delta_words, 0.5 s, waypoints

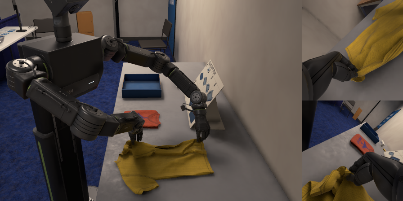R -84 767 1039, 0 100 0, -3 0 100, 0, tips 12 28 104, 18 40 105, 4 42 107, -10 39 102, -23 40 92. L 236 759 1050, 0 100 0, -13 0 99, 0, tips 12 -36 104, 18 -45 106, 2 -40 105, -11 -39 102, -23 -40 92. Base. Camera 808, 0 46 89, 100 -1 0

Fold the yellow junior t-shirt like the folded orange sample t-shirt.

R left 1 down 10 away 11 tipaway 0 close 1t506539478i496478487m501485491r500500500l500500500 L down 15 away 10 tipaway 0t507464476i497525487m503509494r500500500l500500500 B500500500
